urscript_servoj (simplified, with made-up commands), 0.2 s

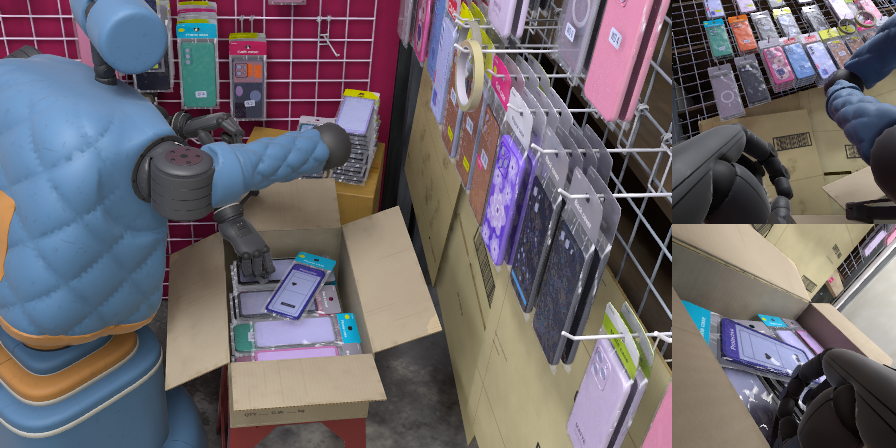R joints 106 9 -128 117 -87 101 32, 378 -187 555, -4 -21 -98, -19 -96 21, 0, tips 18 41 106, 25 53 107, 6 44 64, -14 43 57. L joints 36 40 -41 130 60 -18 -2, 498 7 729, 23 -79 -57, -46 43 -78, 0, tips 17 -39 107, 24 -50 109, 6 -44 71, -13 -40 63. Torso joints 93. Camera -500 -1155 1684, 61 52 -60, 68 -73 6
right: servoj([1.8527, 0.1610, -2.2269, 2.0452, -1.5142, 1.7542, 0.5640])
right: rq_move(255)
right: set_thumb([0.018, 0.041, 0.106])
right: set_index([0.025, 0.053, 0.107])
right: set_middle([0.006, 0.044, 0.064])
right: set_ring([-0.014, 0.043, 0.057])
left: servoj([0.6281, 0.6994, -0.7220, 2.2613, 1.0441, -0.3130, -0.0322])
left: rq_move(255)
left: set_thumb([0.017, -0.039, 0.107])
left: set_index([0.024, -0.050, 0.109])
left: set_middle([0.006, -0.044, 0.071])
left: set_ring([-0.013, -0.040, 0.063])
set_torso([0.093])

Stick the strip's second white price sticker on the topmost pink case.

right: servoj([1.8480, 0.1634, -2.2344, 2.0449, -1.5262, 1.7467, 0.5658])
right: set_thumb([0.018, 0.042, 0.106])
right: set_index([0.025, 0.050, 0.106])
right: set_ring([-0.013, 0.043, 0.057])
left: servoj([0.6281, 0.6983, -0.7207, 2.2622, 1.0428, -0.3149, -0.0309])
left: set_thumb([0.017, -0.040, 0.107])
left: set_index([0.024, -0.049, 0.108])
left: set_middle([0.006, -0.044, 0.070])
